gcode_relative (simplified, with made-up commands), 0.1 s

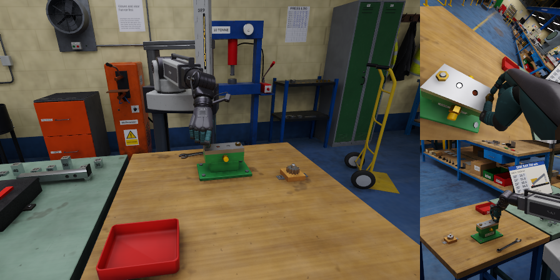R 593 292 97, -1 0 -100, 100 10 -1, 4, tips 18 30 104, 18 65 105, 7 34 82, -9 31 77, -18 32 69. Base. Camera 1295 414 394, -92 -15 -36, -15 99 -2

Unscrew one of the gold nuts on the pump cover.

G91 G1 X0.0 Y0.0 Z0.0 A-0.5 B0.2 C-12.1 S4.7
M100 (little) 0.0 0.5 1.6
